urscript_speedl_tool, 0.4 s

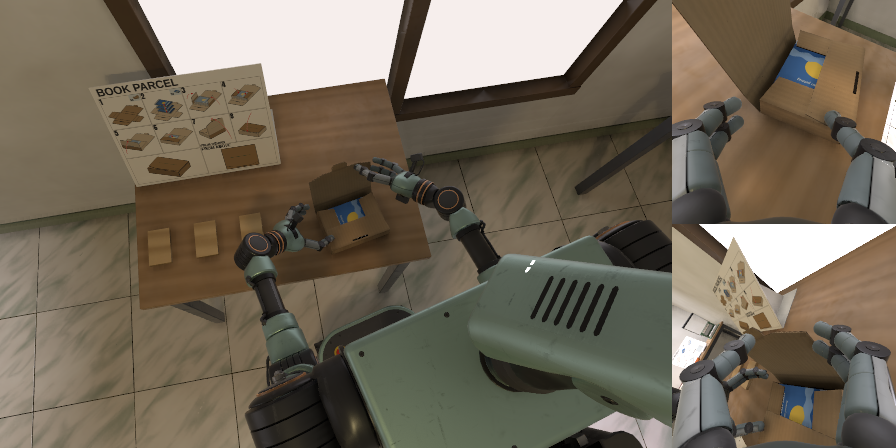R 100 1000 491, -78 30 55, 59 67 46, 65, tips 0 -41 146, 12 40 147, -12 40 147. L -37 1104 368, 60 62 50, 66 -3 -75, 92, tips 0 55 146, 12 -54 146, -12 -54 147. Base. Camera 1151, 1 95 32, 100 -2 0

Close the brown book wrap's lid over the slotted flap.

speedl(in_tool([0.017, 0.050, 0.028, 0.25, -0.22, -0.29]), a=5) # right
rq_move(128) # right
set_thumb([0.000, 0.000, 0.000]) # right
set_index([0.000, 0.000, 0.000]) # right
set_middle([0.000, -0.002, -0.002]) # right
speedl(in_tool([0.000, -0.001, 0.000, 0.00, 0.00, 0.00]), a=5) # left
rq_move(100) # left
set_thumb([0.000, 0.005, 0.000]) # left
set_index([0.000, 0.000, 0.000]) # left
set_middle([0.000, 0.000, 0.000]) # left
set_base([0.000, 0.000, 0.000])
